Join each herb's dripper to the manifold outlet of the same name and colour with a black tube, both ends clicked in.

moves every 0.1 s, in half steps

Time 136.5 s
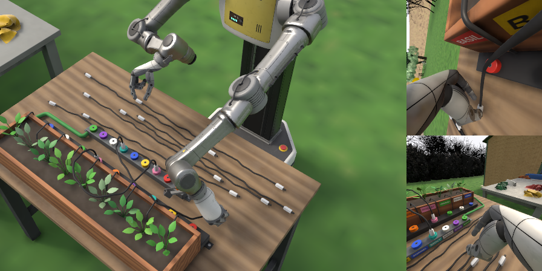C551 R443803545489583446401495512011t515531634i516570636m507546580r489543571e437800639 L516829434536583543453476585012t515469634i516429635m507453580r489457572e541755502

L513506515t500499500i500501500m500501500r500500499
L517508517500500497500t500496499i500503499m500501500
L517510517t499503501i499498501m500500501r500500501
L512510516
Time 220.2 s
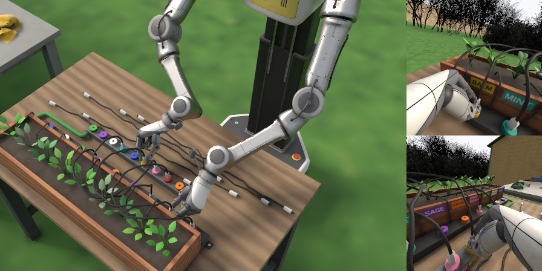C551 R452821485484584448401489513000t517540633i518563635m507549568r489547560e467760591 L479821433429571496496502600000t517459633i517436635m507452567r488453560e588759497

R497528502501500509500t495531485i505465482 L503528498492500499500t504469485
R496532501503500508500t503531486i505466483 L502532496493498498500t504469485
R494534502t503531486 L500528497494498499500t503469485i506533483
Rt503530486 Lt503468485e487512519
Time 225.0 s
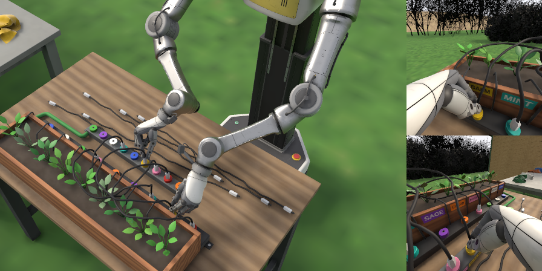C551 R451817486492584446401500513000t517539636i519555636m507547576r489544568e463759594 L480817433446584497496501600000t517459635i518441636m507453576r489456567e584753492

L503524500
hold
L503524500
hold
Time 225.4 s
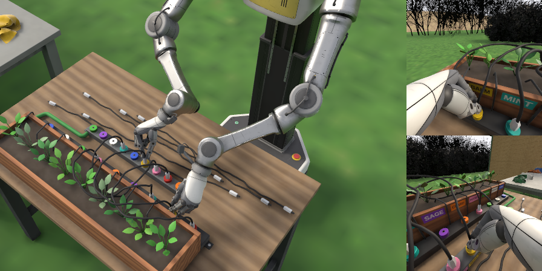C551 R451817486493584446401500513000t517539636i519555636m507547576r489544568e463759593 L480817433446584497496501600000t517459635i518441637m507453576r489456568e584753492

hold
hold
hold
hold
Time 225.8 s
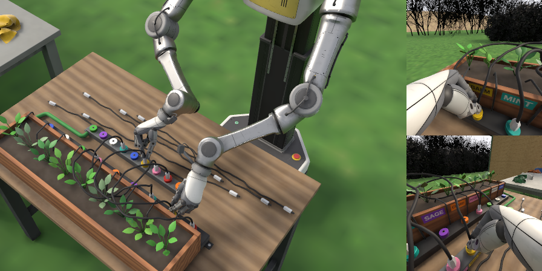C551 R451817486493584446401500513000t517539636i519555636m507547576r489544568e463759593 L480817433446584497496501600000t517459635i518441637m507453576r489456568e584753492

R501510502 L503508500
R501498502 L501496502
R500492500t502514496e493492498 L501492502t501489497
R501490502t502514496 L502490503t502488496i502514495
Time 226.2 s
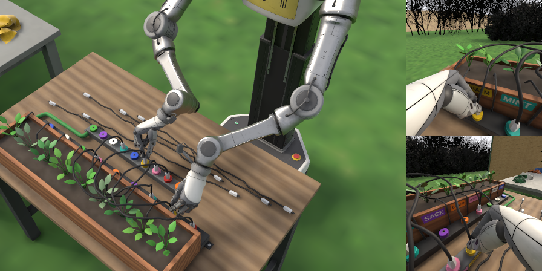C551 R451816486493585447401500513000t517539636i519555635m507547576r489544568e462759594 L479816432447585497495500600000t517459635i518440637m507453576r489456568e585752491

Rt502514496 Lt501486496i502515495
Rt502514496 Lt502485495i503517494m500500499r500500499
Rt502515496i501489496 Lt502484495i503518494
Rt502516495i501488496m500500499r500500499 Lt502483494i503519493m500500498r500500498
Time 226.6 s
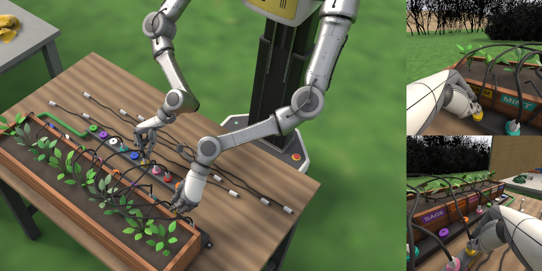C551 R451816486493585447401500513000t517539636i518555635m507547576r489544568e462759594 L480816432447585497495500600000t517459636i518441637m507453575r489456567e586752491

R502494503t502518495i502487495m500500498r500500498 Lt502481494i502520493
Rt502519494i502486494m500500497r500500497 Lt502480493i502520492
Rt503520494i503484494r500501497 Lt503478492i504521492
Rt502520493i503483493m500501498 Lt503477491i504522491
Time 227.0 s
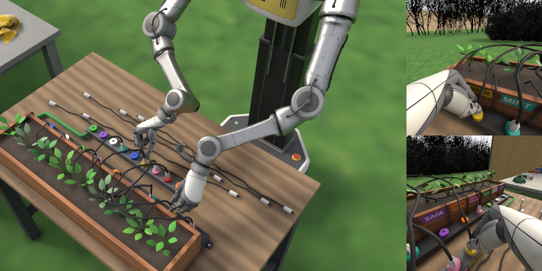C551 R451816485493585447401500513000t517540636i518556636m507547573r489545565e462759594 L480816432447585497495500600000t517460636i517442636m507453574r489456566e586752491

Rt502521493i503481493m500501498r500501498 Lt503476491i504523490m500500499
Rt503522492i503480492m500501498 Lt503475491i505525490r500500499
Rt503524492i503479491m500500498r500500498 Lt503474490i504526489
Rt503525491i504478491m500500498 Lt503473489i505527488r500499499
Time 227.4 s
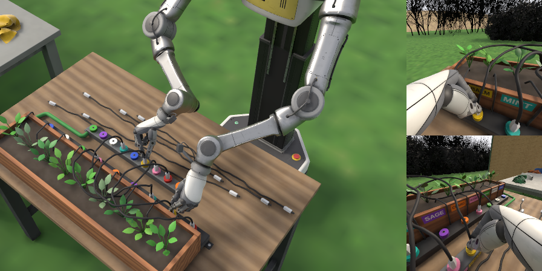C551 R451816486493585447401500513000t517540636i518555636m507548571r489546562e462758594 L480816432447585497495500600000t517460636i518442636m507453573r489456565e586752491

Rt503526490i504478490m500500498r500501498 Lt503472488i505527488m500500499
Rt503526490 Lt503471488i505529487
Rt503526490m500500499 Lt504470487i506530486r500500499
Rt503526491i504477490 Lt504469486i506531485m500499499
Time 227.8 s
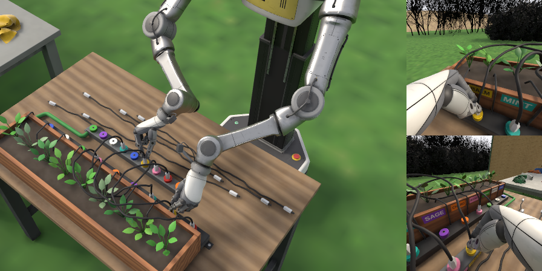C551 R451816485493585447401500513000t517540636i518556636m507548569r489547561e462759594 L480816432447585497495500600000t517460636i518442636m507453572r489455564e586752491

Rt503525491 Lt504468486i506532485
Rt503525491 Lt504466485i506533484
Rt503526490m500501499 Lt505465484i507533483m500500499r500500499
Rt503526490 Lt505464483i507534482
Rt503526490 Lt505463483i507535482r500499499
Rt503523492i504480492m500499501 Lt504467485i506532484
R501498502t501510496i501494497m500499505r500498504 Lt502483493i503515493m500501504r500501504
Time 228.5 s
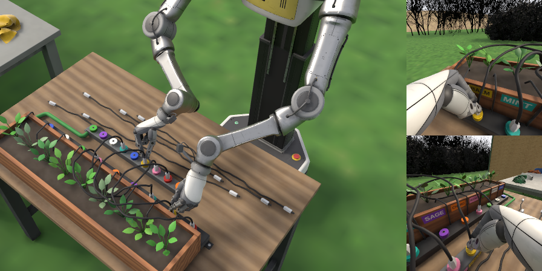C551 R451816486493585447401500513000t517540636i518556636m507549568r489547561e462758594 L480816432447585497495500600000t517459635i518442636m507452571r489454562e586752491

Rt499496498i499509500m500498508r500497507 Lt499502498i499495499m500500507r500502507
Rt499492498i498515500m500500506r500499506 Lt498510499i498489499m500500507r500502507
R502494506t499491499i498517499m500500507r500499506 L504492502t498512500i498488499m500500505r500501505
R501490509m500500502r500499505 L510488503t499509500
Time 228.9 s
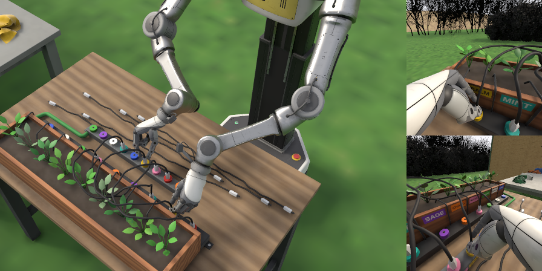C551 R451816486493585447401500513009t516533634i517568635m507548576r489544568e462758594 L480815433447585497495501600008t516467634i516432635m507453579r489457570e586752491

R502478516t500498500i500503500m500500502 L517476503t500502500i500497500e515488484
R504458526m500500502 L525458504e533480474
R507436540 L540436503i500501500
R509418553i500499500e463484537 L554418506
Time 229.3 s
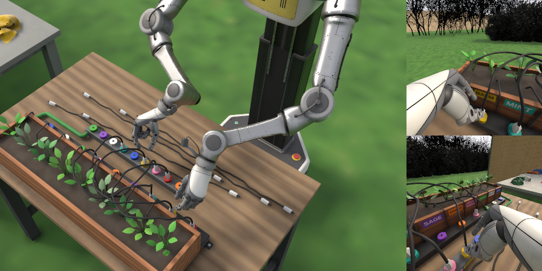C551 R452808490493585447401500513012t515531634i517571635m507547579r489543572e458757599 L485807433447585497495501600012t515469634i517429635m507453580r489457571e594749486

R509408560m500500501e460478537 L559404506500502497500
R509408560503500500500e463476534 L559402509
R504430554510496503500t500502500i499498500e469478525 L555412517499504491500i500499500
R500460544516492505500t501508498i501492498m500500499r500501499e475478513 L550428528495506484500t501493498i501506498r500500499
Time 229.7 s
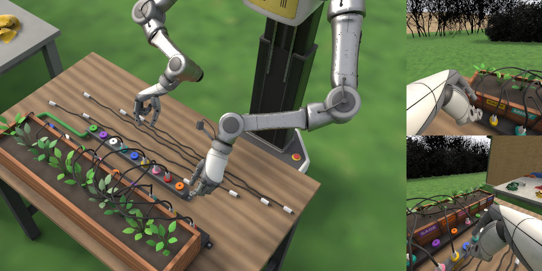C551 R453790502493586449401499512011t515531634i516570635m507547580r489543572e450753607 L497788435449586497496502600012t515469634i516430635m507453580r489457571e609741478

R499488536526488508500t500501500i500499500m499500500r500501500e481478501 L544444537494508475500t500499500i500501500r500499500
R497508530531484512500t500504499i501496499e484478492 L542458541492510469500t500496499i500503499
R494520526534484512500t501513496i502488496m500500497r500500498e486478488 L545468541491512464500t501486496i502513496m500500498r500500498
R494522526535484514500t499500500i499500500m501500500r500499500 L553476538491514464500t502473490i504525490m500500496r500500497
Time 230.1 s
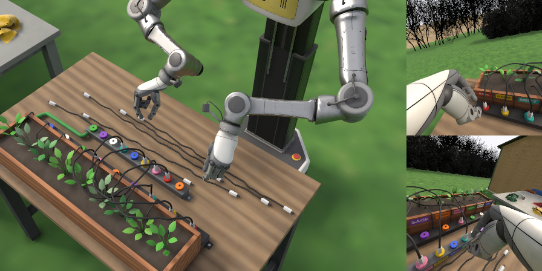C551 R452791509490594466400490501000t517539632i518562633m506547579r489544571e446749607 L507780442467594494504508600001t517462633i517436633m507453579r489456571e614733474

R497520527535482514500t500506499i501495499m500500499r500500498 L560480531491512464500t502476490i504522491r500500497
R498520524534482512500t498491503i498509503m500500502r500500501 L564484527491512464500t498511503i498489504m500500503r500500502
R496522525534484512500 L566488523491512464500t497514504i497487505m500501503e518464487
R496524525534484512500 L565494522490512463500i497488503m500500503
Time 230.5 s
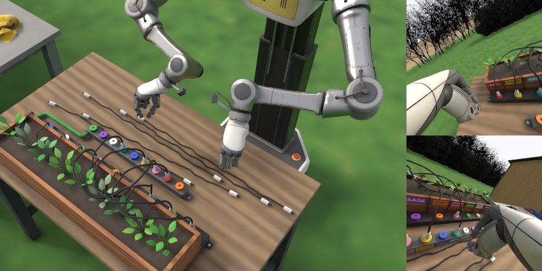C551 R451796515484598489403482485005t516536634i517566635m507547580r489544571e445745604 L521777448490599489515512598001t517462633i518435635m507453579r489456571e619726471

R496524525532482514500 L562502517490512463500i499495501
R496524525532482514500 L557514513491512464500
R497524527535482514500t500499500e499484478 L553528508491512464500
R499524526534484512500 L550542504491512464500
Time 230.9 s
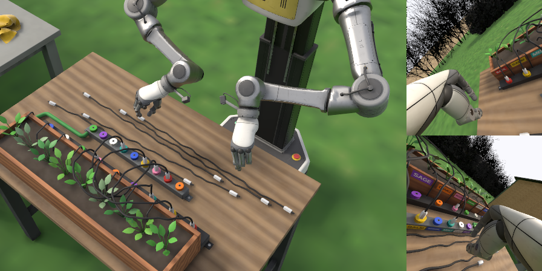C551 R450802521474596510408478468008t516533634i516568635m507547580r489544571e444743601 L534779450514597482526514595010t515468634i517431636m507453580r489456571e622723470

R497524527534484512500 L549550499490512465500
R497526527534484512500 L546554499490512465500e491508501
R497526527534482512500 L546556499490510465500e491508501
R497526527532482514500 L546554499490510465500
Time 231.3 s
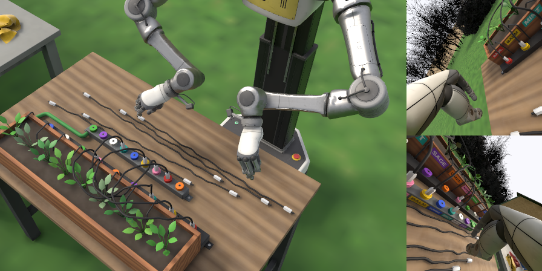C551 R449807527463588529415480452009t516533634i516568635m507547580r489544571e445742598 L544790448535590473538513592010t515468634i517431636m507453580r489456571e621724471

R497526527532482514500 L547556500490512465500t500499500
R498528528534484512500 L549556499490512465500
R498526528534484512500 L548556497491510467500
R498528528534484512500e509498479 L548558497491510467500e486520508
